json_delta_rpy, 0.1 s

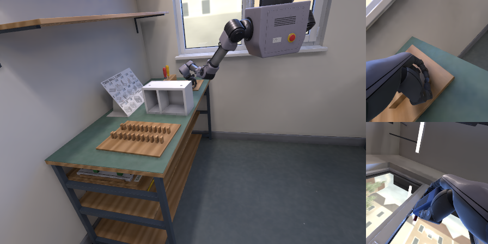R 487 -268 1567, 98 -7 17, -15 23 96, 36, tips 15 22 124, 23 72 125, 5 73 124, -13 73 121, -33 69 109. L 600 362 813, 0 0 -100, -74 68 0, 2, tips 15 -33 108, 22 -57 109, 5 -44 66, -11 -40 58, -27 -38 54. Base. Camera -1125 769 1417, 87 -14 -47, -21 -97 -11

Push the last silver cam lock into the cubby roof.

{"right": {"grip": 0.22, "middle": {"middle_x": 0.0, "middle_y": 1.0, "middle_z": -0.3}}, "left": {"position": {"x": 0.0, "y": 0.0, "z": 4.0}, "grip": 0.00}}
